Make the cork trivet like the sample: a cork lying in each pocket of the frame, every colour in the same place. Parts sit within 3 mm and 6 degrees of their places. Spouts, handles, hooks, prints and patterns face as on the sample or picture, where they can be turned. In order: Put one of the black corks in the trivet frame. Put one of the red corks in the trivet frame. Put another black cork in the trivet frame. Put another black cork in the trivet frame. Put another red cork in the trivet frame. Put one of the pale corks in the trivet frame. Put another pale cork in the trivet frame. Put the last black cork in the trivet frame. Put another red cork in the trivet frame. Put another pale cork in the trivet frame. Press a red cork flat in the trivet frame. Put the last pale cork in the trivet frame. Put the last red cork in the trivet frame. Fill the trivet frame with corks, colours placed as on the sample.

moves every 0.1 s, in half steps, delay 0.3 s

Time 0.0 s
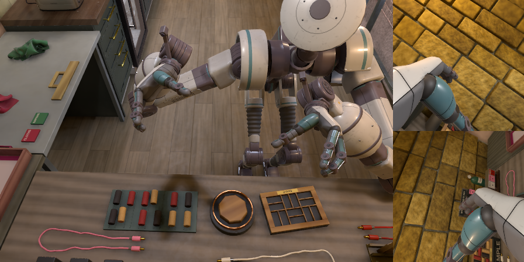C552 R471630378537485408414532460119t521486652i530630654m506630655e430727476 L558650353426516434443536573119t521513652i530370654m506370654e666721375

hold
B499499500
B496495498
B492489497
B487483495
B482478494
B479473492
B476470491
B474467490
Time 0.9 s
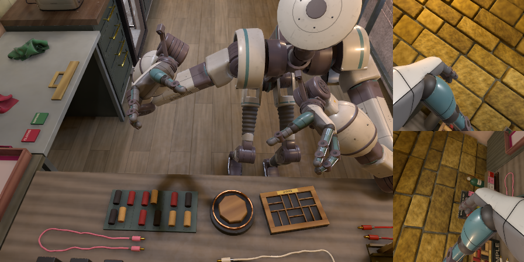C552 R468630380537485408414532460119t521486652i530630654m506630655e426727480 L555650355426516435443536574119t521513652i530370654m506370654e662721377

B472464490
B470462489
B469462489
B469462489
B471463489
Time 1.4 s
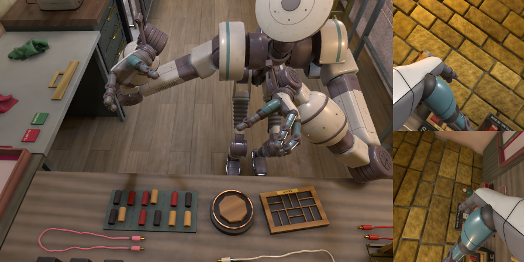C552 R447630398534485407413532463119t521486652i530630654m506630655e409727498 L532650370424516438446536576119t521513652i530370654m506370654e642721388

B472464490
B474467490
B476470491
B480474492
B483479494
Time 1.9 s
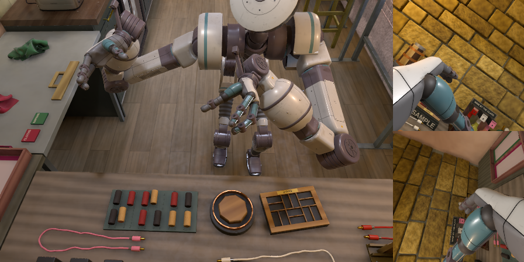C552 R423630419530485406411532467119t521486652i530630654m506630655e389727521 L507650388421516441449536578119t521513652i530370654m506370654e618721401

B488484496
B492490497
B496495499
hold
hold
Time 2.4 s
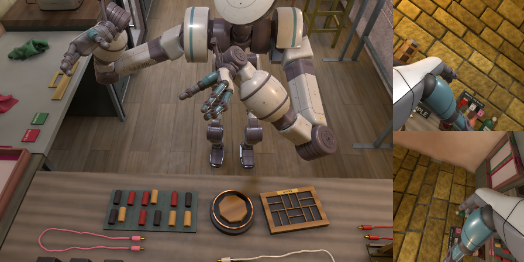C552 R408630434528484405411532469119t521486652i530630654m506630655e377728536 L491650400420516442451537579119t521513652i530370654m506370654e602721411

hold
hold
hold
hold
Li498500500m500515500
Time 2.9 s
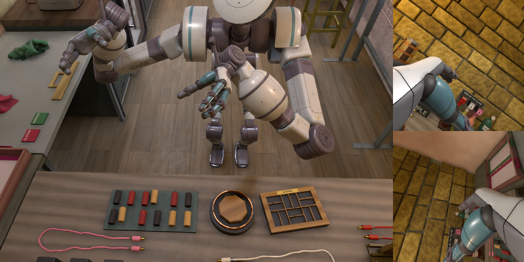C552 R407630435527485405411532469119t521486652i530630654m506630655e376727537 L490650401420516443451536579119t521513652i530370654m506370654e601721412

Li495500500m500548488
Li493500499m502569459
Li494500499m503558442
Lm503529452
hold
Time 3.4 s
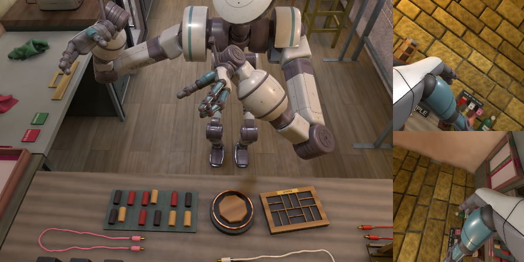C552 R407630435527485405411532469119t521486652i530630654m506630655e376727537 L490650401420516443451536579114t521514652i528371654m506388654e601721412

Lm500501492
hold
Lt500499500i499507502
L494504496500500494500t500496501i499512502
L486510491500502488500t500493502i500514502
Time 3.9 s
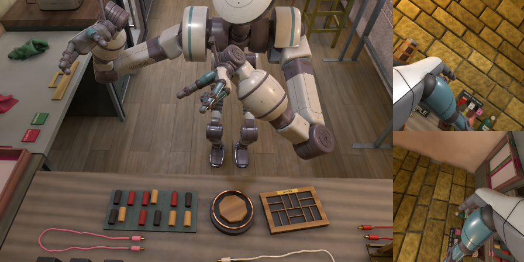C552 R407630435527485405411532469119t521486652i530630654m506630655e376727537 L490650401420516443451536579085t521514652i522371653m509445594e601721412

L477520485499502480500t500490501i500513500
L469526479499504474500t500489501i500511500e508474492
L463532475499506466500t500489500i500511500e510466490
L461536472499508462500t500490499i500510500e510464490
L461540472500508460500t500490500i500511500e508464490
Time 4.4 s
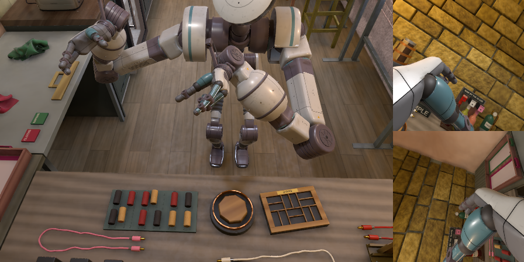C552 R407630435527485405411532469119t521486652i530630654m506630655e376727537 L488652399421522443454540579071t522507654i522386655m508445593e601720411

L461542472500510460500t500490500i500511500e508464490
L463540473499510462500t500490500i501511500e504462492
L463542473499512462500t500490500i501511500e506464492
L467542475497512462500t500490500i501511500e502462494
L469544475498514460500t500490500i500505500e502464494
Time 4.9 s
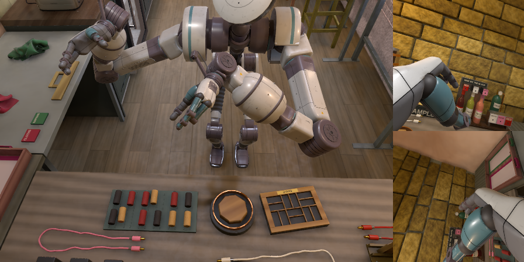C552 R407630435527485405411532469119t521486652i530630654m506630655e376727537 L478663393429546447474553581047t522491653i521402655m508445593e603711409

L469544475499514462500t499490500i500505500e500464494
L471544475499514462500t499490500i500504500e504464492
L473544475497516462500i500501500
L475542475497518464500t501495499i501508499m500500499
L477544475499518464500t500499500i500501500m500500501
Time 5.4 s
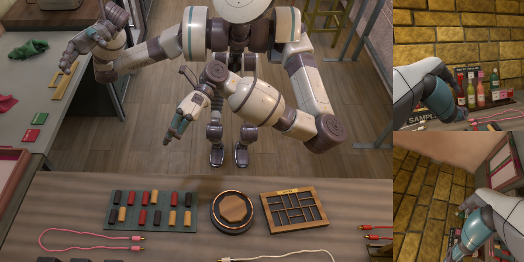C552 R407630435527485405411532469119t521486652i530630654m506630655e376727537 L470675386444568453502558581026t522476654i523415655m508446593e604702407

L477544475499520464500t500497500m500500501
L479544475497520466500t500495499i500503499m500501500e500464496
L481542475497522466500t501485496i502514496m500500496e500464496
L483540475497522466500t500498500i500499500m500500499e494468498
L483540475499524468500t500502501m500500501e494472498
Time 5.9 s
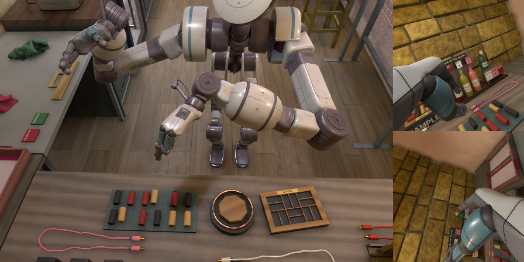C552 R407630435527485405411532469119t521486652i530630654m506630655e376727537 L465686380460582458529555578016t521469653i523420655m508446593e603694405

L483538475499524470500
L485542473497526470500m500500501
L487538473497528470500
L489538472497528472500
L489534472497528474500
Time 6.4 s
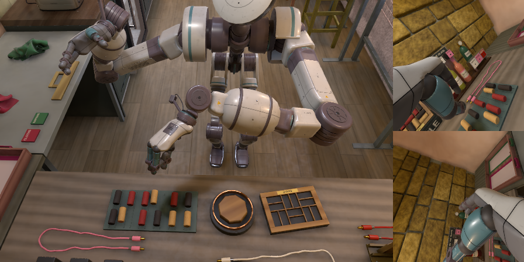C552 R407630435527485405411532469119t521486652i530630654m506630655e376728537 L461697374479590462558543569010t521464653i523421654m509446592e601686405

L489536470497530474500
L491534468495532476500
L491532468495532476500e484482499
L491530464495532478500e482484499
L491528462495534480500e484490501
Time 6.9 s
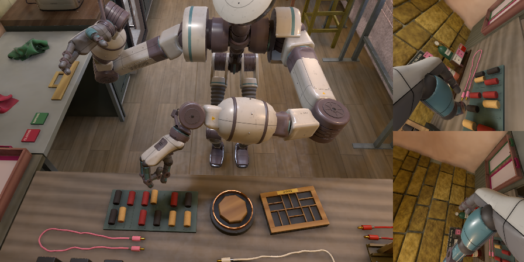C552 R407630435527485405411532469119t521486652i530630654m506630655e376727537 L459707367494593463582526551012t521465653i523419655m509446593e597681404

L494528460495534484500e480500499
L494524458493536486500e480502499
L496524460492532488500
L495514462492528490500
L495510470494522494500
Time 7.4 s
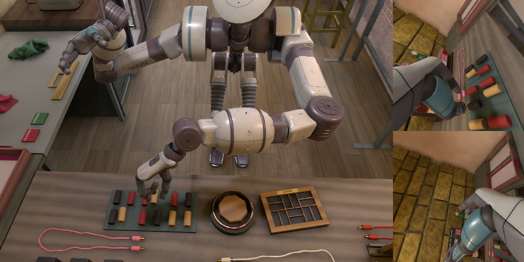C552 R407630435527485405411532469119t521486652i530630654m506630655e376727537 L457715356501591459598508520012t521465653i523419655m509446593e593678404

L497506478494516496500
L500504488496508498500
L500502496
hold
hold
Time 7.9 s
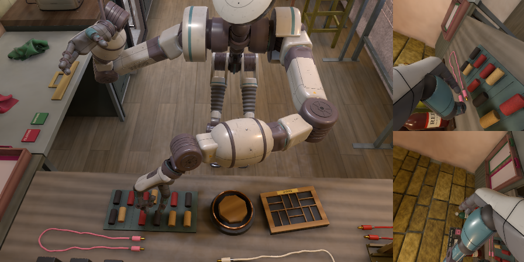C552 R407630435527485405411532469119t521486652i530630654m506630655e376727537 L455720347499589454600500497012t521465653i523419655m509446593e589680404

L502510506
L502522510
L502540512500502500500
L502548510e508522500
L502554506e506522500
L500548502
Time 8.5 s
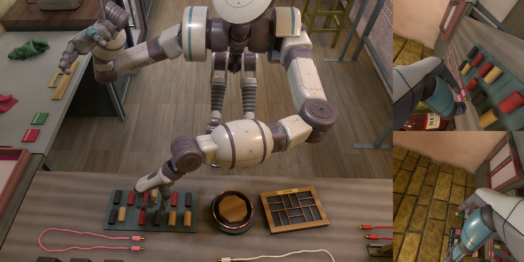C552 R407630435527485405411532469119t521486652i530630654m506630655e376728537 L456722348498588453600500496012t521465653i523419655m509446593e589681404

L500542502
L500532502
L500520502
L500510500
hold
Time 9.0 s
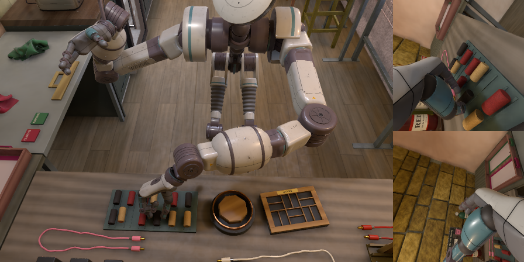C552 R407630435527485405411532469119t521486652i530630654m506630655e376727537 L456734349498588453600500495012t521465653i523419655m509446593e590687404

L500502500
hold
hold
Lt500498500i500501500
Lt500495500i500504500
hold
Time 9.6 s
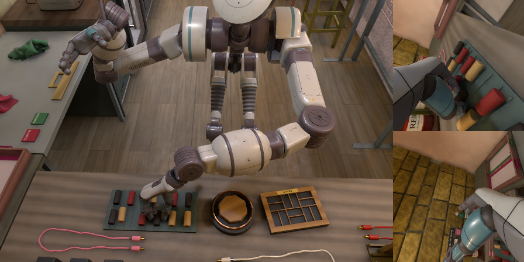C552 R407630435527485405411532469119t521486652i530630654m506630655e376727537 L456737349498588453600500495012t521465653i523419655m509446593e591689405

Lt500495500i500504500
Lt500499500i500501500
Lt501496499i501504499m500500498
Lt501492498i501508498m500501496
Lt501491497
L500498500t500490497i501509497m500500496
L500490500m500500496
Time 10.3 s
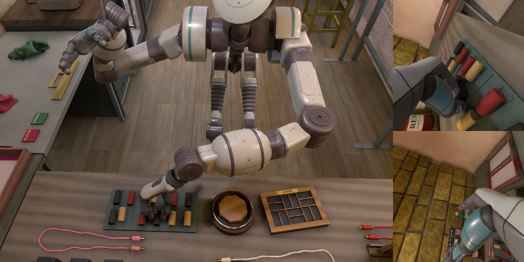C552 R407630435527485405411532469119t521486652i530630654m506630655e376727537 L456737350498588453600500495008t521462654i523421655m509446593e591689405

L500478500t501491498m500500496
L504460500i501509498m500500496
L512446500e510466498
L534438501500498500500m500500496
L560438500500496500500
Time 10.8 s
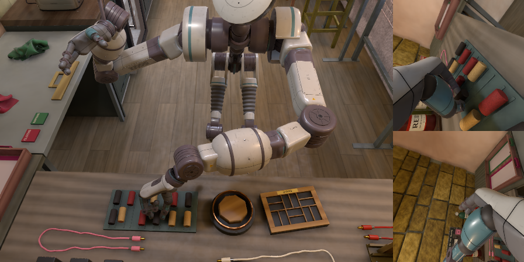C552 R407630435527485405411532469119t521486652i530630654m506630655e376727537 L456734349498588453600500495006t521461653i523422654m509446586e591688404

L586448499m500500496
L602460500502496502500e594482508
L610474500502496500500e604486514
L612482500500496500500m500498499e603490518
L614488502500496500500e601498522
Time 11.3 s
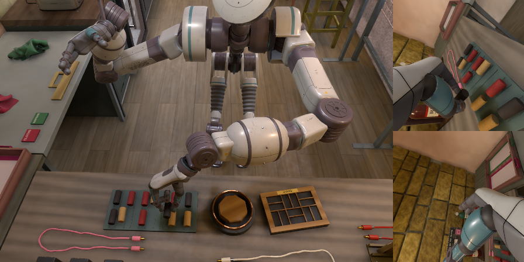C552 R407630435528484405411532469119t521486652i530630654m506630655e376728537 L469720350498588453600500497006t521461653i523422655m509446580e601681405

L614494502502494500500e603502528
L614494500e599502532
L614496500502496500500e597504536
L616498500500496500500e595506540
L614500500500494500500e596504546
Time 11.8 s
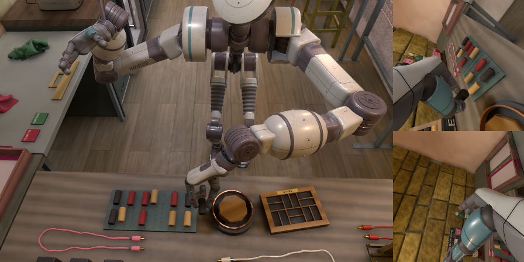C552 R407630435528484405411532469119t521486652i530630654m506630655e376728537 L498716350500588453600501501007t521461653i523422655m509444579e628679410

L614500500e588504547
L614502500502496500500e586502551
L614502500502496500500
L614504500502494500500
L614504502
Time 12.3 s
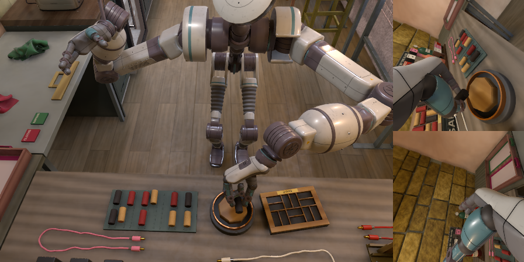C552 R407630435528484405411532469119t521486652i530630654m506630655e376728537 L527715351501588452600502504007t521461653i523422655m509444579e652681421

L614506502500496500500e574504563
L614508502500494500500e570500565
L612512500e564504564
L612518500500496500500e558508564
L608526500500496500500e554510564
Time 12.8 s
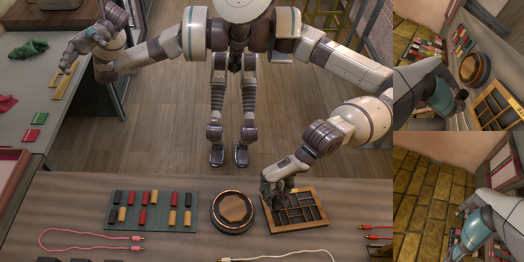C552 R407630435528485405411532469119t521486652i530630654m506630655e376728537 L554716351501588453600503508007t521461653i523422655m509444579e673683436

L598530502500496500500e548510560
L582532501502496500500e538508551
L562532500
L546526500500496500500
L530524501
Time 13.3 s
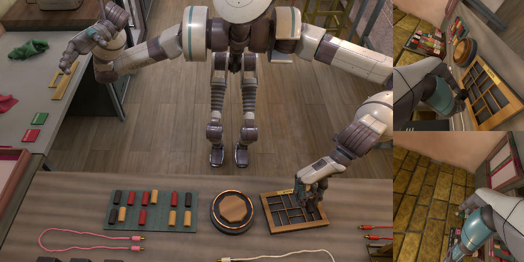C552 R407630435527485405411532469119t521486652i530630654m506630655e376728537 L584722352503588453599503512007t521461653i523422655m509444579e688685453

L516514499
L506508500500500498500
L502504500
hold
hold
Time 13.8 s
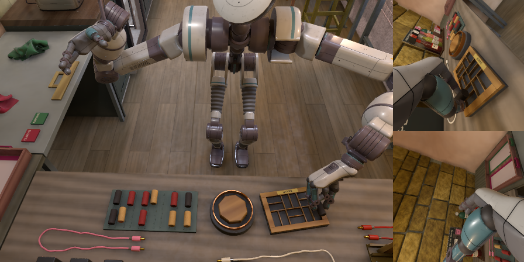C552 R407630435527485405411532469119t521486652i530630654m506630655e376728537 L593727352503588453599504514007t521461653i523422655m509444579e693686460

L496508498502500500500
L494518498
L494526498
L498524498
L500518500
L500512500
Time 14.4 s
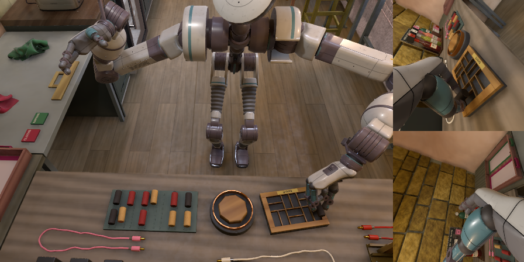C552 R407630435527485405411532469119t521486652i530630654m506630655e376728537 L592729352504589454599503514007t521461653i523422655m509444579e693687459

hold
L500502500
hold
hold
Lt501495499i501505499
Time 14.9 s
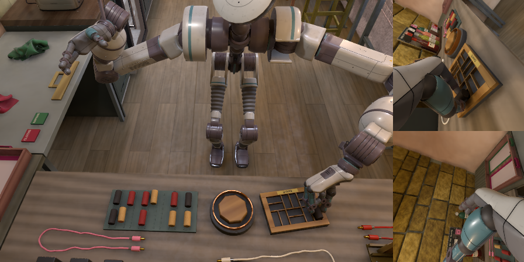C552 R407630435527485405411532469119t521486652i530630654m506630655e376728537 L592733352504589454599503514007t521461653i523422655m509444579e692689459

Lt500499500i500501500
Lt500501500i500499500
hold
Lt500501500i500499500
Lt500501500i500499500
Lt500503500i499497500
Lt500502500
Lt500502500i500499500m500501504
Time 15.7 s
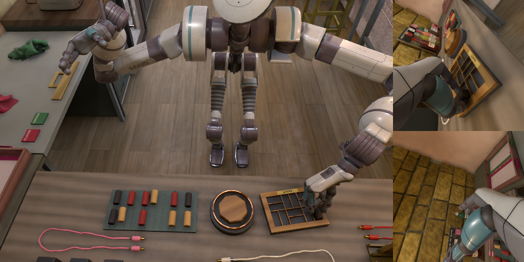C552 R407630435527485405411532469119t521486652i530630654m506630655e376728537 L592733352504589454599503514010t521463653i523420655m509444579e692689459

Lm500500507
L500496500m500500507
L500486500m500500506
L494470502m500499504
L486454501m500500503
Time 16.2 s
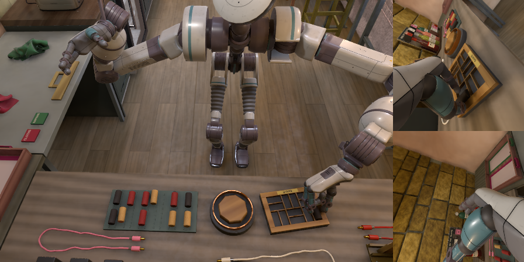C552 R407630435527485405411532469119t521486652i530630654m506630655e376728537 L592733352504589454599503514013t521465653i523418655m509445584e692689459

L466448503m500500503e489480480
L442446506500502500500e479478467
L420454509m500500502e466482453
L402464510500504500500m500500502e460486446
L391478512e450490438
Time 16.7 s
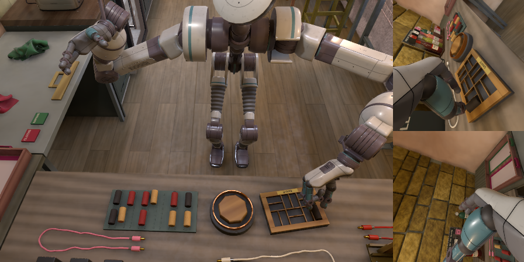C552 R407630435527485405411532469119t521486652i530630654m506630655e376728537 L588724352504589454599503514013t521465653i523418655m509445590e691686457

L387486512500504500500m500501502e444494436
L387486512500504500500e442494438
L387492512500504500500e436494438
L387494514500504500500e434494439
L387496512500504500500e428494439
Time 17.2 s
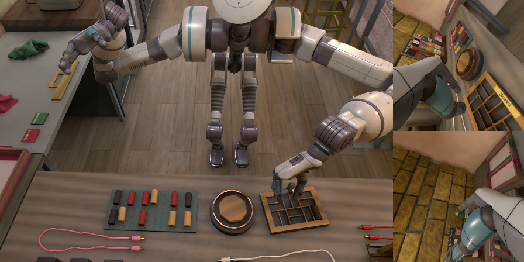C552 R407630435527485405411532469119t521486652i530630654m506630655e376727537 L564717354503589454599502511013t521465653i523418655m509445592e680683443

L387498512500504500500e428494443
L385498512500504500500e424494445
L387498512498504500500e418494447
L387498514498504500500e418496451
L387498514500504500500e410496453
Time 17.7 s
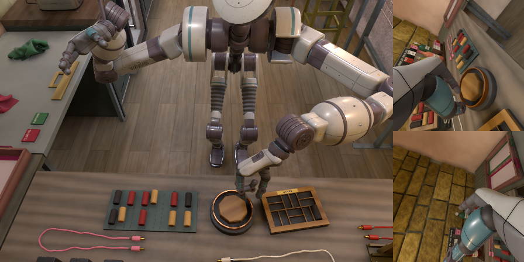C552 R407630435527485405411532469119t521486652i530630654m506630655e376727537 L536716357502589454600502508013t521465653i523418655m509446593e663681427

L387500512500504500500e408494456
L387502512498504500500e405496460
L387502514498504500500e405496464
L387502514500504502500e401496468
L387504512500506502500e405496474
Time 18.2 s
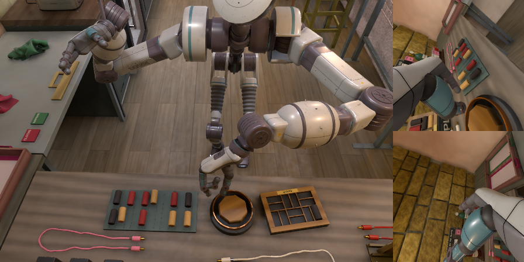C552 R407630435527485405411532469119t521486652i530630654m506630655e376727537 L504715361502589454600501505013t521465653i523418655m509446593e640679414

L389504512
L389506512498504500500
L387510514498504500500
L387512512498504500500e394500490
L389518512500504500500e398500496
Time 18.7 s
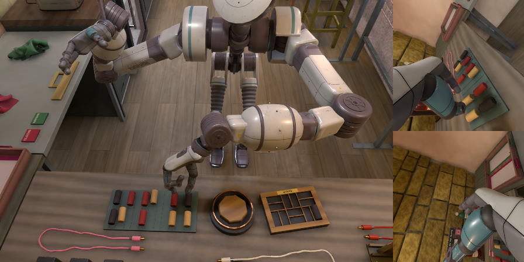C552 R407630435527485405411532469119t521486652i530630654m506630655e376727537 L475716364500589454600501501013t521465653i523418655m509446593e614678406

L391522512500504500500e396506500
L397526512498504500500e402512504
L412534511498504500500e416518507
L430534507e434518507
L448532504500502502500e454518508
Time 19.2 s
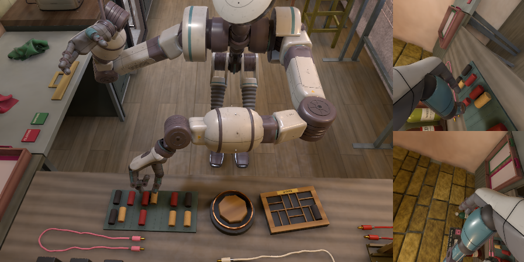C552 R407630435527485405411532469119t521486652i530630654m506630655e376727537 L446720367499589454600500498013t521465653i523418655m509446593e587678404

L466526503498502502500
L480514501498502502500
L490512502
hold
hold
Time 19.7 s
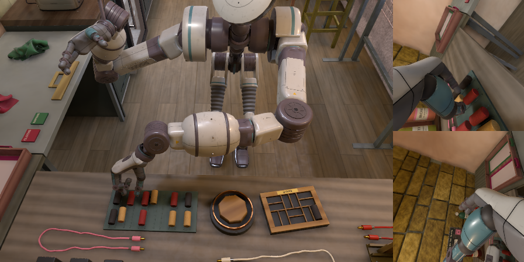C552 R407630435527485405411532469119t521486652i530630654m506630655e376727537 L431728368498588453600499496013t521465653i523418655m509446593e570682406

hold
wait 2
L500514500
L500528500
L500536500
L498532500
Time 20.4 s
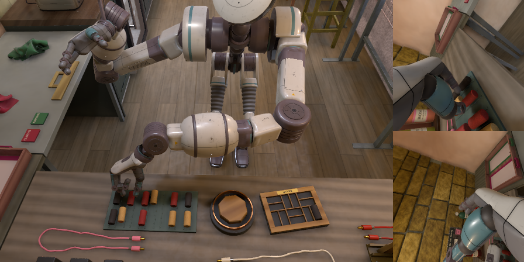C552 R407630435527485405411532469119t521486652i530630654m506630655e376728537 L431729368498588453600500495013t521465653i523418655m509446593e569683406

L498526502
L500516502
L500506500
hold
hold
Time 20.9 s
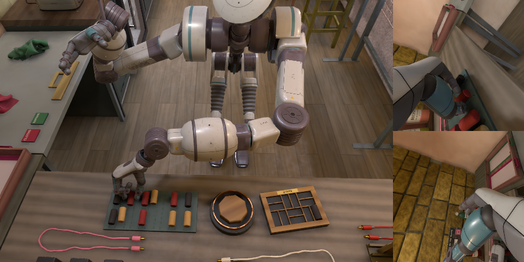C552 R407630435527485405411532469119t521486652i530630654m506630655e376728537 L430736368498588453600500495013t521465653i523418655m509446593e569688407

hold
Lt500496500i500504500
Lt500495500i500505500
Lt500495500i500506500
Lt501500500i500503500
Lt501497499i501504499m500500499
Lt501493498i501507498m500500496
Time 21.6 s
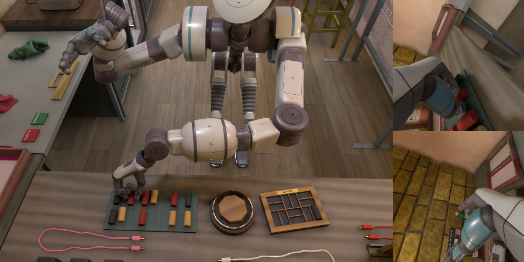C552 R407630435527485405411532469119t521486652i530630654m506630655e376728537 L430737368498588453600500495010t521464653i523420655m509446593e569688407

Lt501489497i502509497
Lm500500496
L502496500i501509497m500500496
L502486500m500500496
L504468500m500500496e502478498
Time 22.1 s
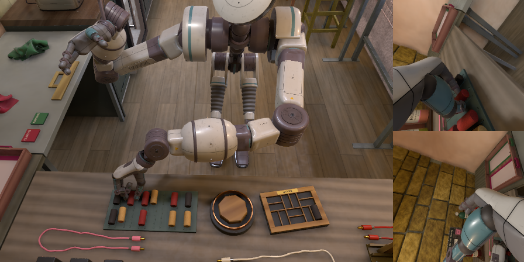C552 R407630435527485405411532469119t521486652i530630654m506630655e376728537 L430737368498588453600500495007t521462653i524423655m509446591e569688407

L506450498e508466498
L524438497m500500496e522460495
L550436494500498498500
L576442491500498496500m500500496
L597456488502496496500
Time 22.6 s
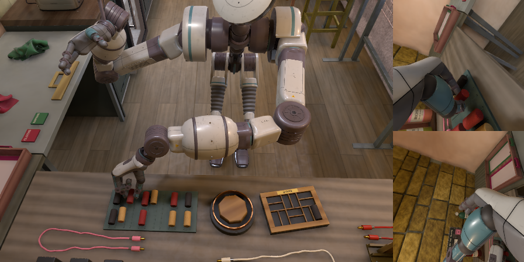C552 R407630435527485405411532469119t521486652i530630654m506630655e376728537 L431731368498588453600500495007t521461653i524424655m509445584e570684406

L611470486502496496500m500499497e600480494
L617480484502496496500e606484498
L617486484500496496500e604488502
L617490486502496494500e600496506
L617494486502496494500e598498510
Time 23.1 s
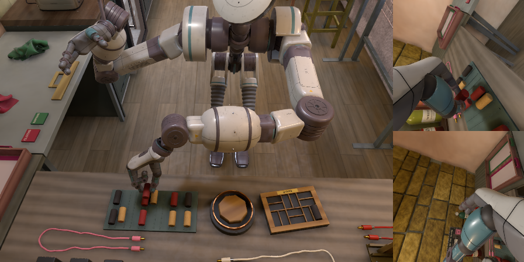C552 R407630435528484405411532469119t521486652i530630654m506630655e376728537 L451718366501588453600498498007t521461653i524424655m509445580e588677404

L619496485502496494500e601492516
L619498485500496496500e599496520
L619498487502496496500e597498524
L617500486502496494500e597502528
L617500484502494494500e593498532
